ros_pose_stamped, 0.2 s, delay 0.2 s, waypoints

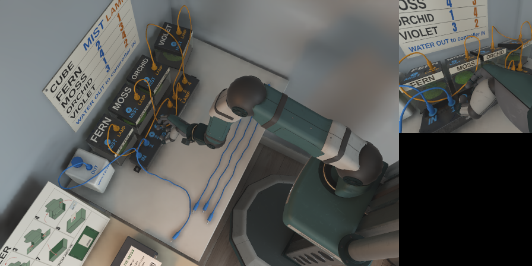R 640 135 90, 48 63 -61, 81 -59 3, 11, tips 17 29 106, 18 66 107, 6 43 73. Base. Camera 253 470 1361, 19 -31 -93, -83 -56 2
pose: {position: {x: 0.6397, y: 0.1351, z: 0.0900}, orientation: {x: -0.796, y: -0.412, z: -0.401, w: 0.187}}
gripper: {position: 0.0109}
thumb: {thumb_x: 0.0171, thumb_y: 0.0286, thumb_z: 0.1060}
index: {index_x: 0.0175, index_y: 0.0656, index_z: 0.1072}
middle: {middle_x: 0.0065, middle_y: 0.0433, middle_z: 0.0730}
base: {forward: 0.0000, left: 0.0000, turn_left: 0.000}

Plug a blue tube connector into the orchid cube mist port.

pose: {position: {x: 0.5700, y: 0.1352, z: 0.1392}, orientation: {x: -0.785, y: -0.433, z: -0.396, w: 0.197}}
gripper: {position: 0.0128}
thumb: {thumb_x: 0.0170, thumb_y: 0.0272, thumb_z: 0.1069}
index: {index_x: 0.0174, index_y: 0.0669, index_z: 0.1081}
middle: {middle_x: 0.0065, middle_y: 0.0433, middle_z: 0.0741}
base: {forward: 0.0000, left: 0.0000, turn_left: 0.001}
